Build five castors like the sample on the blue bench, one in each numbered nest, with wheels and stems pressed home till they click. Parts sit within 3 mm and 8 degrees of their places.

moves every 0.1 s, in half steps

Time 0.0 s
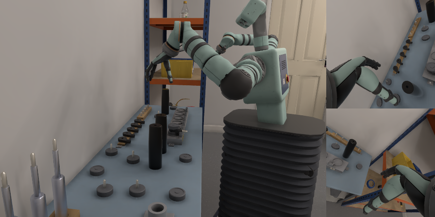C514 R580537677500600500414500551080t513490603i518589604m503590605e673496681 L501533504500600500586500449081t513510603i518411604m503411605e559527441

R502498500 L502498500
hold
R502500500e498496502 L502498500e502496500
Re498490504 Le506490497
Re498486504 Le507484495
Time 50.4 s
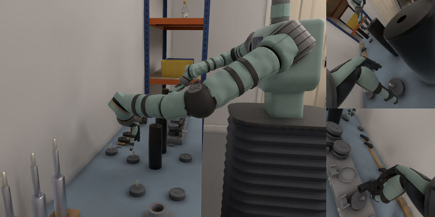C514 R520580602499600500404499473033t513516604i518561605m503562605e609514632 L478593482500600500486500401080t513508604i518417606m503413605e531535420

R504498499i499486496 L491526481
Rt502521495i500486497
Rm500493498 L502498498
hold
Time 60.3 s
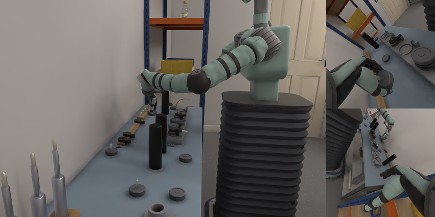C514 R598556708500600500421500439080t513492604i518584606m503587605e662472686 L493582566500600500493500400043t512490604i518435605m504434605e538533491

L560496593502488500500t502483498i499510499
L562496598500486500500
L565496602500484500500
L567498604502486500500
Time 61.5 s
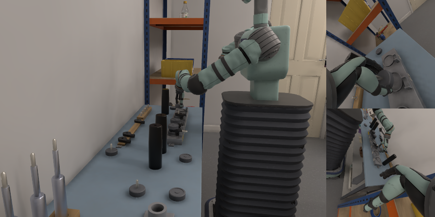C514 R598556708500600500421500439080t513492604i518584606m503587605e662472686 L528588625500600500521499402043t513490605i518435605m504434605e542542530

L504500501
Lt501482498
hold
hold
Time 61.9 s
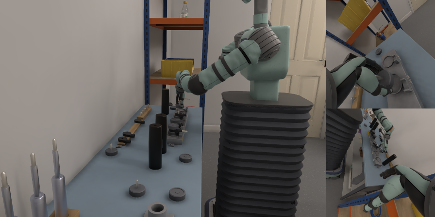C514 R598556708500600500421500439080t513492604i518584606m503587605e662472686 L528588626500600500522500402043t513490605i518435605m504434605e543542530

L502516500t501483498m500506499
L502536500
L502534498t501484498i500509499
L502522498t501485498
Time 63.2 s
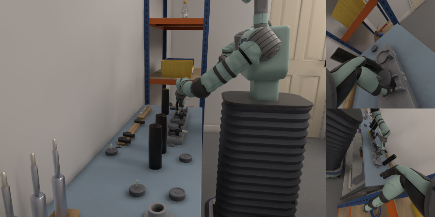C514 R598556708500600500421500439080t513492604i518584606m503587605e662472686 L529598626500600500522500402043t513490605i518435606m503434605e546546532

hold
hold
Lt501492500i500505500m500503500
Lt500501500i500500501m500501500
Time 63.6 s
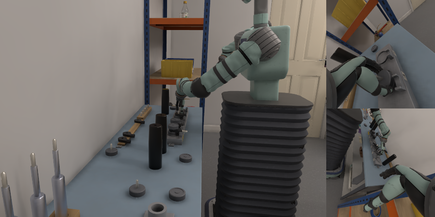C514 R598556708500600500421500439080t513492604i518584606m503587605e662472686 L529598626500600500522500402044t513490605i517435605m503434605e546546532

Li500499500m500499500
L500496498t500501500i500498500m500498500
L500488498t500501500i500498500m500497500
L502476498t500502500i500497500m500497500
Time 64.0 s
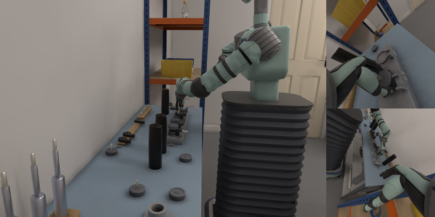C514 R598556708500600500421500439080t513492604i518584606m503587605e662472686 L528598626500600500522500402048t513493605i518432606m503432606e546545531

L502456498t500507500i500491500m500491500
L502438498t500512500i500486500m500487500
L504428499t500514499i500485499m500484499
L502430498t500509499i500490499
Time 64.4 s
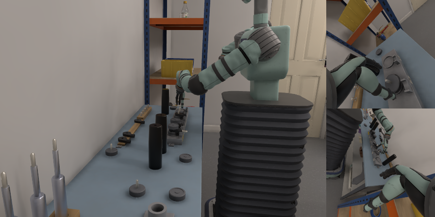C514 R598556708500600500421500439080t513492604i518584606m503587605e662472686 L529586626500600500522500402073t513504605i518418606m503419606e542541530

L502448498
L502468500
hold
L502494498
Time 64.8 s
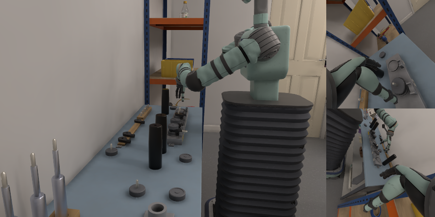C514 R598556708500600500421500439080t513492604i518584606m503587605e662472686 L528578626500600500522500402081t513508604i518414605m503413605e540538530

hold
hold
B500501500
B500510500
B500525500
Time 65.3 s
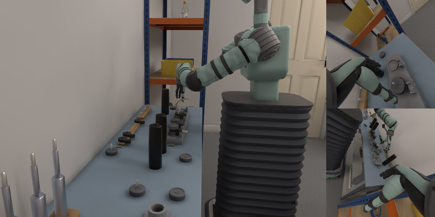C514 R598557707500600499421499439080t513492604i518584606m503587605e662472684 L528578625500600499522499402081t513508604i518414605m503413605e540538528

B499538500
B499544500
B499542501
B499532501
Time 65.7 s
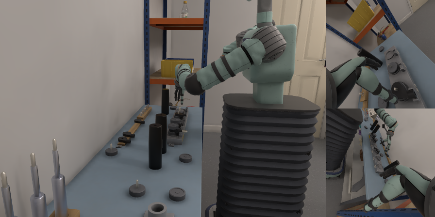C514 R596555687500600501421500439080t513492604i518584606m503587605e660472666 L526578605500600501522501402081t513508604i518414605m503413605e538538510

B500516500
hold
hold
hold
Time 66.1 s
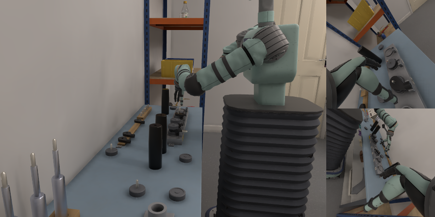C514 R595556685500600499421500439080t513492604i518584606m503587605e659472663 L526579603500600499522499402081t513508604i518414605m503413605e537538507

hold
L500494484502500502500
hold
hold
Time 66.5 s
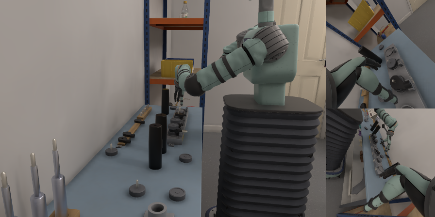C514 R595555684500600500421500439080t513492604i518584606m503587605e659472663 L526578602500600500522500402081t513508604i518414605m503413605e537538506

hold
hold
hold
hold
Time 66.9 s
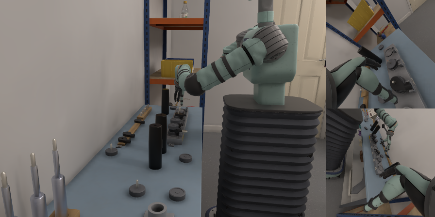C514 R595556685500600500421500439080t513492604i518584606m503587605e659472663 L526578603500600500522500402081t513508604i518414605m503413605e537538507

hold
hold
hold
Rt500502500m500499500 L498490486500498500500
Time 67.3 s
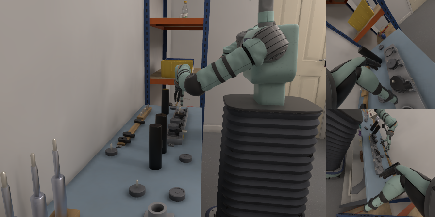C514 R595556684500600500421500439080t513492604i518584606m503587605e659472663 L526578602500600500522500402081t513508604i518414605m503413605e537538507

R499496496t500506501i500499500m500495500 L493480465500494500500
R492496487i500499499 L489466437500490500500
R480496475i500500499m500496500 L484454413500486500500
R457496454500502500500i500502499 L478446398500482500500
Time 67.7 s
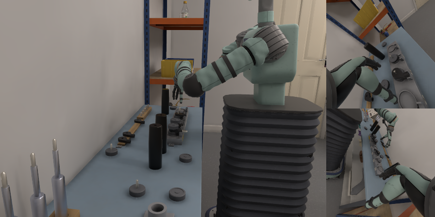C514 R593556682500600500421500439071t513497605i517580607m503582605e658472663 L523572590499600500529501404081t513508604i518414605m503413605e534537494

R435496437500504500500 L477442392500482498500
R420496422500504500500t499499500i500506499 L474440390500482498500
R413496415500504502500t500509501i500502500m500497500 L474440389498480498500
R409496412500504502500t500500499i500505499m500499500 L475442382498480498500
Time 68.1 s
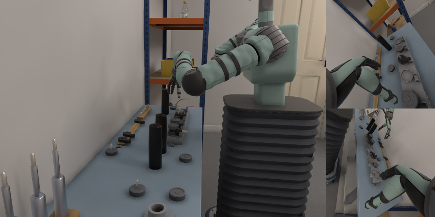C514 R576556666501600500419501441070t513499605i517583606m503581605e650469668 L517559566499600501543501410081t513508604i518414605m503413605e533530472

R409496412500504502500t500499499i500500499 L475448378498480500500
R411496410500504502500i500500499 L474462376498480500500e534466396
R410496408500504502500i500500499 L475478378500480498500
R408496408498504502500i500502499 L473488379500480498500
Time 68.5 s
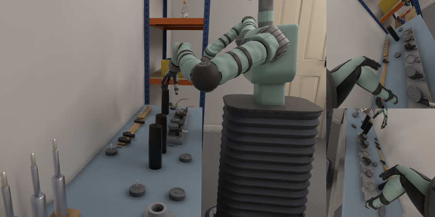C514 R556556647501600501418501443069t513498604i517579607m503580605e631469676 L512551539499600501556501417081t513508604i518414605m503413605e540522449

R405496412498506502500i500503498 L473496377498482498500
R399496427t500505501i500505499m500499500 L473498377498482498500
R393494444501504504500t500518501i500497501m500495500e393558513 L475498378500480500500
R391496461501506504500t500499500i501503498m500501500e395548501 L475498378500480500500
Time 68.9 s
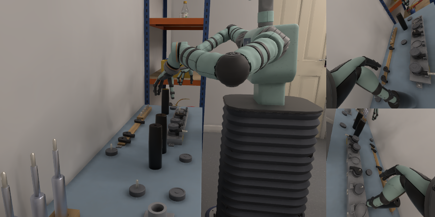C514 R533556630501600500416501446063t513504605i517580607m503579605e608482681 L506551512500600501567501426081t513508604i518414605m503413605e556514430

R389498473500506502500e398542490 L473498379498482500500
R387504475500504502500i500502498e400542482 L475500380498482500500
R389516473502504502500e397544470 L476510384500484500500
R396536466502506502500 L476526388500488500500
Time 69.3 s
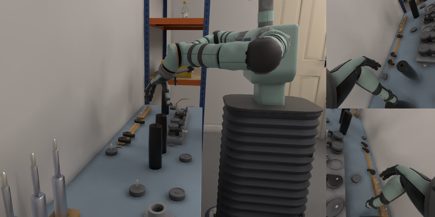C514 R509558624501600500414501449069t513499605i518581605m503581605e585492677 L500552486500600501577501436081t513508604i518414605m503413605e571504420

R405556459501506504500 L477544394498492500500e535504487
R412568452501504504500 L477562396498494500500
R418576449502506502500 L480578398
R420580449 L482582402
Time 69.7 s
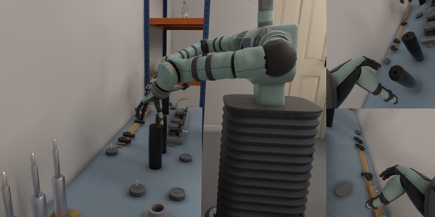C514 R489573613501600499412501452070t513498605i517580605m503581605e566505665 L494566462500600501579500439081t513508604i518414605m503413605e577508418

R420578449501504504500 L481580406
R425574452501506504500 L481580408
R433568457 L481578410
R451550470503504504500 L482572418
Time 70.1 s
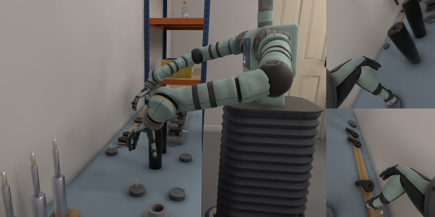C514 R472589601501600499411501454070t513498605i517580605m503581605e553519645 L490584440500600501579501439081t513508604i518414605m503413605e577521421

R469530484 L486564427
R487512496 L491548449
L494528473
R502498502 L497510490
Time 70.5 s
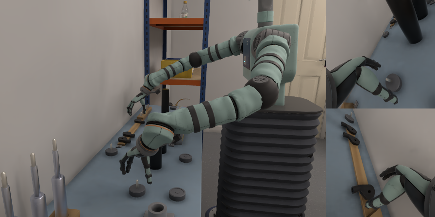C514 R468594599500600500411500455070t513498605i517580605m503581605e550522638 L487595427500600501580501439081t513508604i518414605m503413605e572530426

hold
hold
hold
hold
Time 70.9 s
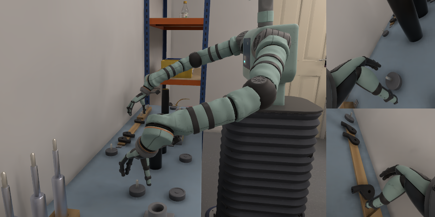C514 R467594599500600500411500455070t513498605i517580605m503581605e550522638 L487596427500600500579500439081t513508604i518414605m503413605e571530427

hold
hold
R505496505 L503494506
L503494508
hold
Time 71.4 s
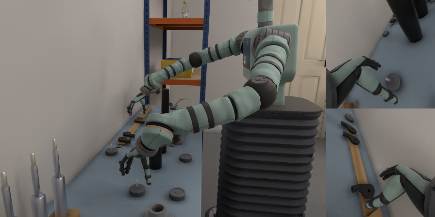C514 R468594600500600500411500455070t513498605i517580605m503581605e550522639 L487596428500600500579500439081t513508604i518414605m503413605e572530427

R502498502
hold
hold
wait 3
R504508501t500503500i500496500m500497500
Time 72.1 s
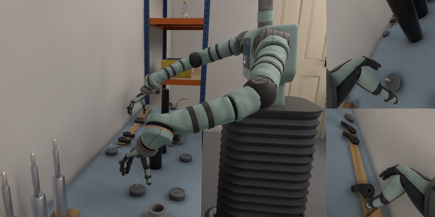C514 R468594600500600500411500455070t513498605i517580605m503581605e550523638 L487596428500600500579500439081t513508604i518414605m503413605e572530427

R506524501t500509500i500490500m500491500
R506536501t500512500i500487500m500488500
R506540501t500511500i500488500m500488500
R504530499t500511500i500488500m500488500
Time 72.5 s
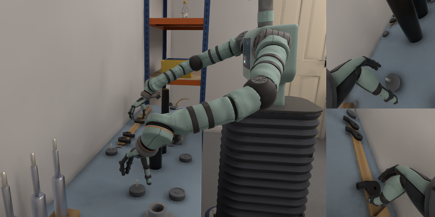C514 R468602600500600500411500455047t513509605i517567605m503569605e551528635 L487596428500600500579500439081t513508604i518414605m503413605e572530427

R502516500t500510500i500495500m500493500
R504506501t500505500i500495500m500495500
R504500501500500500500t500504499i500495499m500498499
Rt501519495i500485496m501493497
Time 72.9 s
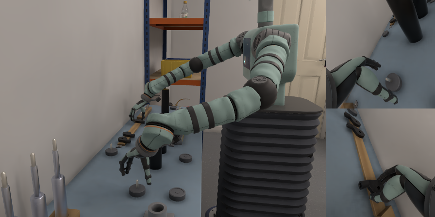C514 R468604599500600500411500455035t513514605i517562605m503563605e551529633 L487596428500600500579500439081t513508604i518414605m503413605e572530427

R504496501t503533489i500477493m501488496
R502488502t504537486i499476492m501488496
R502480502t504538485i498474491m500485496
R506466503
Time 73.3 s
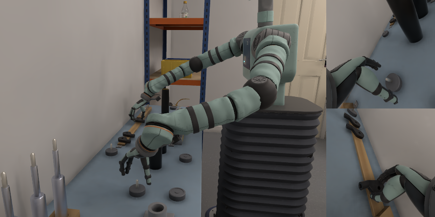C514 R468603600500600500411500455032t513516604i516560605m503561605e551528634 L487596428500600500579500439081t513508604i518414605m503413605e572530427

R513450504t504535487i500476492m501486496e499464535
R530438512t502530490i503479494m502489497
R552432523t500524493i503484496m502492498
R573430532t499518495i502488497m501494498
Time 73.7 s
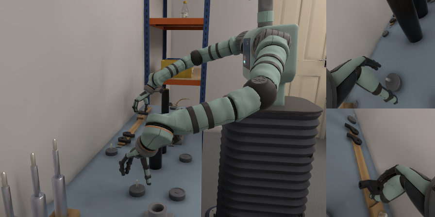C514 R474591602499600500410499456032t514515605i517560605m503561605e554518647 L487596428500600500579500439081t513508604i518414605m503413605e572530427

R593438541t499513497i500491498m500495499
R608454547t500510498i500493499m500496499
R618472552t501511499
R618486552t501517497i499490498m500494498
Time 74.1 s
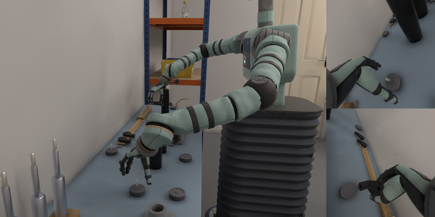C514 R496581612499600500410499456033t512514604i518560606m503561606e570509667 L487596428500600500579500439081t513508604i518414605m503413605e572530427

R616496550t502523495i499486496m500492498
R608500547t502524494
R595498541
R571498530t502522494
